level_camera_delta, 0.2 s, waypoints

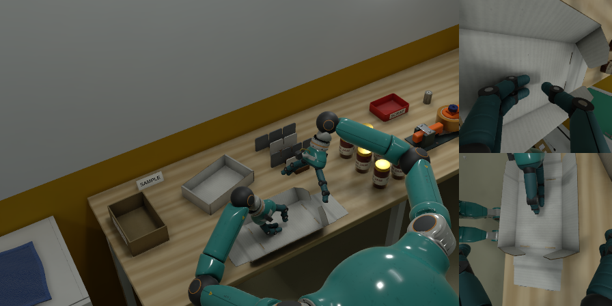R 164 1327 1337, -34 86 -38, -54 15 83, 126, tips 0 -101 126, 12 102 129, -12 101 130. L 84 1418 1276, 50 82 28, 71 -58 40, 18, tips 0 18 146, 12 -17 147, -12 -17 147. Camera 1444, -4 65 76, 100 6 0

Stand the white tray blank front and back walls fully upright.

R498536507499499499500t500500500i500500500m500501499 L497519501499500500525t500500500i500477504m500475504
